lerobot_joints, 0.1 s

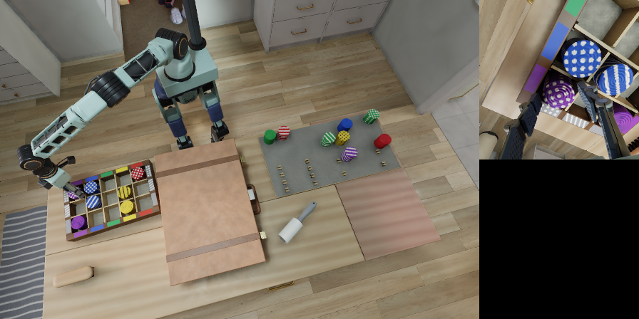R joints 46 69 -45 54 50 63 -33, 347 -635 78, 11 -14 -99, 79 61 0, 67. Torso joints 422. Base. Camera 908 -104 1116, -34 16 -93, 43 90 -1
{"j1.pos": 45.8, "j2.pos": 68.7, "j3.pos": -44.7, "j4.pos": 54.3, "j5.pos": 49.5, "j6.pos": 62.6, "j7.pos": -33.1, "grip.pos": 48, "t1.pos": 421.8, "forward.pos": 0.0, "left.pos": 0.0, "turn_left.pos": 0.0}

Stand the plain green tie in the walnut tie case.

{"j1.pos": 45.8, "j2.pos": 68.0, "j3.pos": -44.8, "j4.pos": 54.3, "j5.pos": 49.2, "j6.pos": 63.2, "j7.pos": -32.9, "grip.pos": 48, "t1.pos": 421.9, "forward.pos": 0.0, "left.pos": 0.2, "turn_left.pos": 0.0}
